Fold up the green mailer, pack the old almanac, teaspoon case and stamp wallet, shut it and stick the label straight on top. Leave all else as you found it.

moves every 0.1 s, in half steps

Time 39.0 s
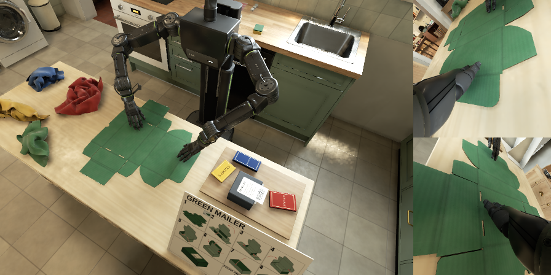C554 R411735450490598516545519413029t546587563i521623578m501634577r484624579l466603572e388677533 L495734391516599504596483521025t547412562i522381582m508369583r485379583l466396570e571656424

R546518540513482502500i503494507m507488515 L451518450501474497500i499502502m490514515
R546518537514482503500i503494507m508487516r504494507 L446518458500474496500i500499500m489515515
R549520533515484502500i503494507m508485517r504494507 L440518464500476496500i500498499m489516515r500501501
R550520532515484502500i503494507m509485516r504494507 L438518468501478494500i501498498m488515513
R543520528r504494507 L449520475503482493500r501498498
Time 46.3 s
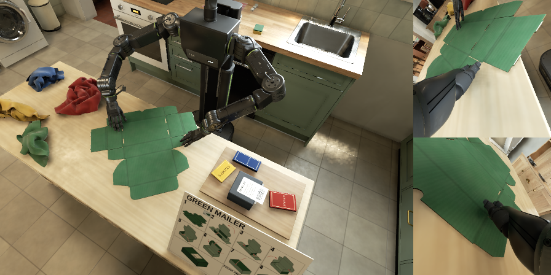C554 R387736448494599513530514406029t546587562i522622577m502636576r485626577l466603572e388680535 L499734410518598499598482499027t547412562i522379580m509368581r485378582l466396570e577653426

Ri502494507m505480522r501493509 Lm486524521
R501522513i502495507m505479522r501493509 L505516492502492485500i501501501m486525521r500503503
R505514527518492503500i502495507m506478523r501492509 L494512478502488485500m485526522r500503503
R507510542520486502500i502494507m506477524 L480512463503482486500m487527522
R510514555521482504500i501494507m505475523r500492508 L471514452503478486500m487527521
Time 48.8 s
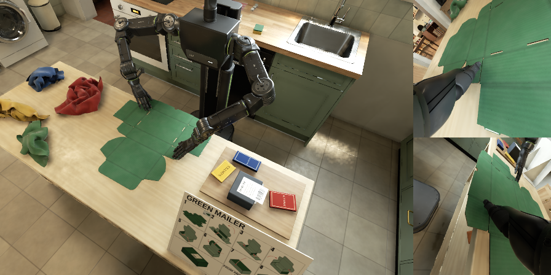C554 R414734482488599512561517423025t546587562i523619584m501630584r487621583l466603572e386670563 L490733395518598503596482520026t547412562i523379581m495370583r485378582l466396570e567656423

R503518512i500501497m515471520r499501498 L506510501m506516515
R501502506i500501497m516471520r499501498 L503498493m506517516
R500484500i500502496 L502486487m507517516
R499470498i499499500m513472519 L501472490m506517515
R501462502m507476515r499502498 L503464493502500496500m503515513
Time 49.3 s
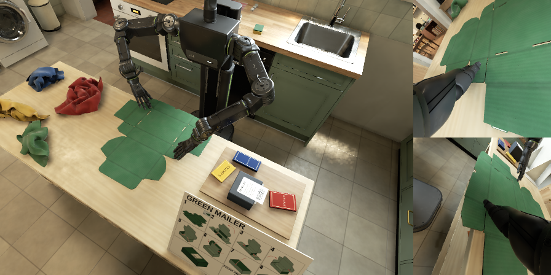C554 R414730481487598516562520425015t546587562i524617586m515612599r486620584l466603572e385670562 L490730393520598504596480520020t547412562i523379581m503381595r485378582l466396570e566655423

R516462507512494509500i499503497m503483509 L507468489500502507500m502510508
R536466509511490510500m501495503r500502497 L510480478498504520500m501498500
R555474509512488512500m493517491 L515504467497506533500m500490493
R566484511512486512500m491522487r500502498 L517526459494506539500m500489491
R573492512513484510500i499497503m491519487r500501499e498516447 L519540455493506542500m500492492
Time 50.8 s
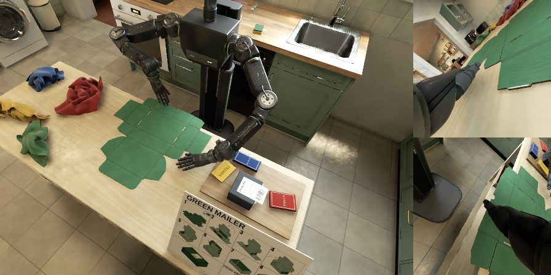C554 R438723486467591527570542442024t546587562i522618584m504629586r485622581l466603572e385671541 L494738377471596497595529511025t547412562i523379581m504371586r485378582l466396570e576678430

hold
Ri500499500
R499502503i501502497
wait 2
Ri500503496
hold
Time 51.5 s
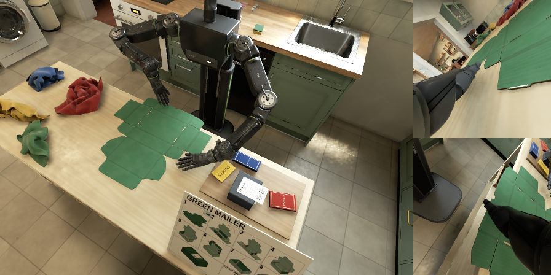C554 R437724486467591527570542442024t546587562i522618585m504629586r485622581l466603572e385671542 L494738377471596497595529511025t547412562i523379581m504371586r485378582l466396570e576678430

hold
R503510498i500499500e501498490 L497506502
R504522495i500502497e501496486 L492512502
R504524495e501494486 L489516502
R503518498e499494491 L489516502
R503512501e499492494 L493510504
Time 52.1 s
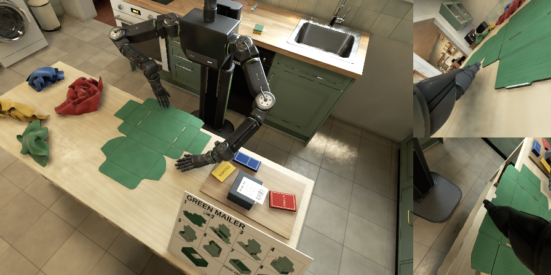C554 R438727485467591527570542442023t546587562i522618585m504629586r485622581l466603572e385670540 L492741377471596497595529511025t547412562i523379581m504371586r485378582l466396570e574680430

R501512502e499494494
R501514502
R501514502m500500501
R501512502 L500500500
hold
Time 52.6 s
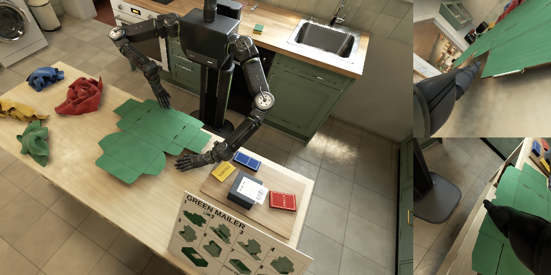C554 R438729485468591526570541442024t546587562i522618585m503629585r485622581l466603572e384670540 L492742377471596497595529511025t547412562i523379581m504371586r485378582l466396570e573680430

Rm501500500
Rr499500500
hold
hold
Rm500500499
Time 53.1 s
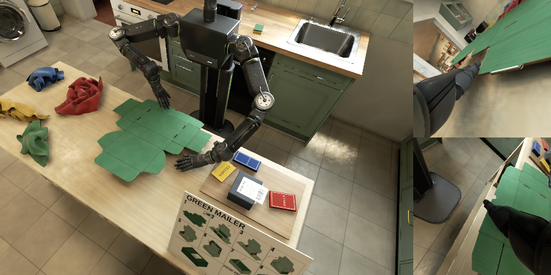C554 R438730485468591526570541442024t546587562i522618585m504629586r485622581l466603572e384670540 L492742377471596497595529511025t547412562i523379581m504371586r485378582l466396570e573680430

Rm500499500r500500499 L496498500
Ri500499500m500500499r500500499 L468498501500498500500
Ri501502497m500500499r500500499 L436498502500494500500
Rm500501498r500500498 L412498502500490500500
Rr500501498 L405498502497490499500e429496487
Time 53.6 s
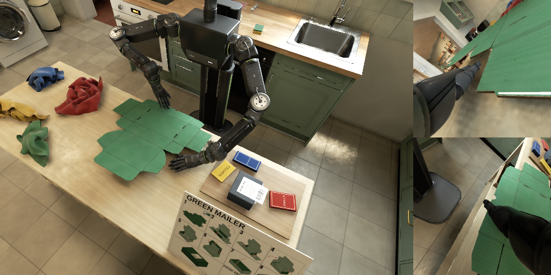C554 R438729485468591526570541442023t546587562i522617585m504628587r485621583l466603572e384670540 L483742377471596497595529514025t547412562i523379581m504371586r485378582l466396570e566681428

Ri500503496m500501497r499501497 L409500504497490499500e427494488
R499502503504502502500m500501497r499501497 L412500505498492501500e423498493
R499498503m500501496r499501496 L419504505
R499492503m500502495r499502495e498488489 L427506507500496500500
R500484500m500502495r499502494e497482488 L452504506
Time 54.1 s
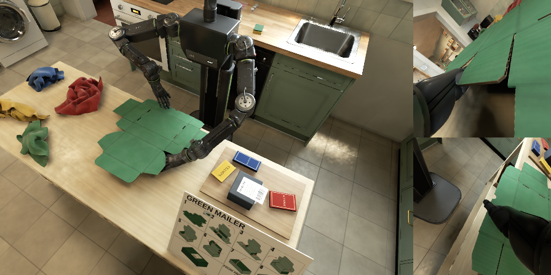C554 R438729485469591526570541442024t546587562i522618585m504630584r485622581l466603572e384669540 L463743378471596495594529519025t547412562i523379581m504371586r485378582l466396570e550681427

R500476500m499499498r500501500e496480490 L477500505
R501464497497504499500m499499500r501499503e495480503 Lt500500501i499500500
R500458496491510496500m500498504r500500502e495478515 L502496503498500501500
R498468489483518492500r500498502 Lm500503503
R496490486478526488500r500499501 L501498502t498499500
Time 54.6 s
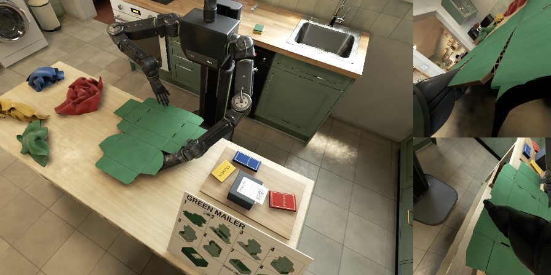C554 R438723484470592525568539438024t546587563i522618585m504629583r485623580l466603572e383664541 L460743378471596494594529519026t547413563i522379581m504371586r485378582l466396570e548681427

R494508483476528484500m500499502 Lm499502501
R494516483473530483500i500499500m500500501 Lt501500500m499499498
R496520482472530485500i500502497 Lt499500500m499498497
R497522483473530486500 Lt499500500m500499498
R497522483473530486500 Lt498499500m500499498
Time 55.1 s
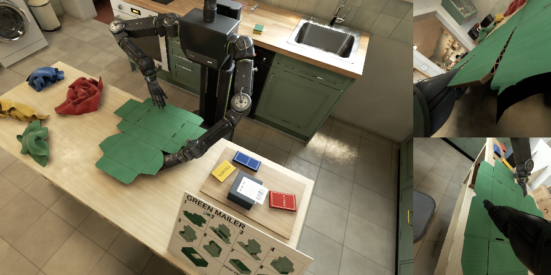C554 R437725479487599510553515417023t546587563i522617585m504629586r485622582l466603572e383666551 L460743378471596494594529519025t547413563i522379581m503371585r485378582l466396570e547681427

R496522482473530486500 Lm500499499
R496522482473530486500 Lt498499500m500497498
R497522483474528485500 Lt501500500m500498498
R495522484473528483500 Lm500501501
R496524486474528485500
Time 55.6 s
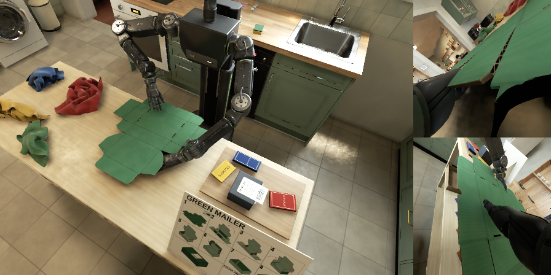C554 R436730475498600494535495407024t546587563i522618585m504629586r485622582l466603572e385669558 L460743378471596494594529519026t545412563i522379581m503369583r485378582l466396570e547681427

R499534487477524489500 Lt501501500m501501501
R501544490480520491500
R501546494 Lt501500500i501500500m501499498
R502540499
R500536504 Lm500498497
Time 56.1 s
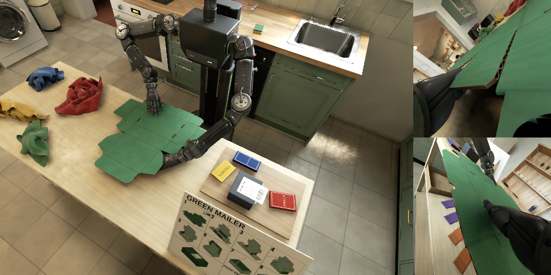C554 R436739471505598479520478404024t546587563i522619584m504629585r485622582l466603572e387676560 L460743378471596494594529519025t547413562i523379581m504372587r485378582l466396570e547681427

R499536510i501502497
R498538513i501501498 Li500500501m500498496
R499540514i501497502 Lm500498496
R498534513i501497503r500496505 Lm500499496
Ri501496504m500492509r501495507l501498503 Li499500500m500499496
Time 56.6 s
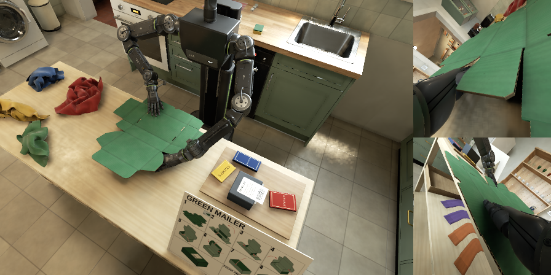C554 R436744472505597475520474405030t546587563i521625576m503635577r484626575l466605570e388679562 L460743378471596494594529519025t547413562i523380582m504371586r485378582l466396570e547681427

R499522510i502496504m500491511r501493509l501497503 Li499499499
Ri502495505m500490513l501497503 Lt499500500m500500501
Ri502494506m500489513r501495507l501498502 Lm500499501
Ri502493506m501488514r501492510 Lm500500502
Ri503493506 L498492504m500501501
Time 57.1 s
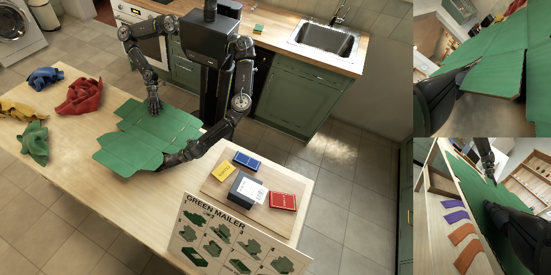C554 R436745473505596474520474406030t546587562i522625575m503635578r485627575l466605570e389679563 L460743378471596494594529519026t545412562i522379581m504370584r485378582l466396570e547681427

Rt499500500m501486516 L487480506500506500500t500500501m500501501
Rm501485517r501491511l500497503 L478464506500514500500t499500500i500501500
Rt501500500m501484517r501490512 L481450512499518498500t501500500
Rt501500500i502493508m501483518 L492440514499518498500t502501500i501500499
Rm502483519r502489513 L504438521499516498500t503501500i501500499
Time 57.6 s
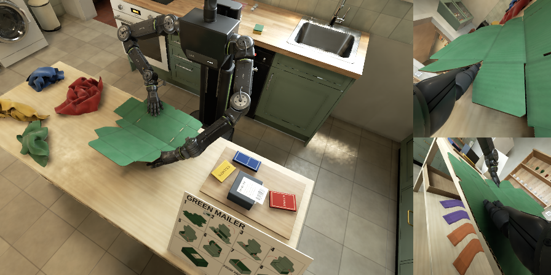C554 R435744473505596473519473406029t547587563i523623575m503634579r484626577l466603571e389679563 L457736379471596497595529510025t545413563i522380581m504371585r485378582l466396570e546678426

Ri501493509m502482519r503488513l501497503 L512440528500516500500
Ri501493509m502481519r503487514 L518446536501516497500t503500498
Ri501493509m502481518 L522452543501516497500i500500501e542462488
Rm502481518r502486513 L524460546500514496500i499501502
Ri500493509r502486513l500499502 L526468550501514494500i500500501
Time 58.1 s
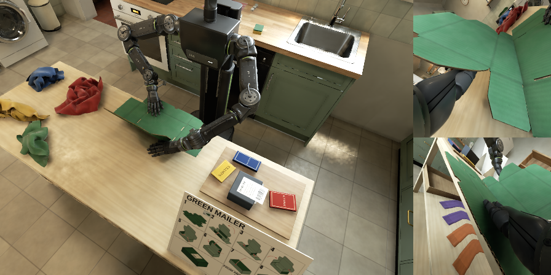C554 R435744473505596473520472406027t547587563i524622578m504632582r485624580l467602572e389679563 L461725387472596500596528499025t546413562i523380581m504371585r485378582l466396570e555670424

Ri500493509r502485513 L528480553503512493500t502500499
Rm501481518l500499502 L531490554503510493500i500499499
Ri500491510m501480518r502486513l500500501 L531502554505506492500
Rm502479519l500501500 L531512551504502491500
Ri499490510m502479519l500500501 L530524549501502490500t503501500e526482500
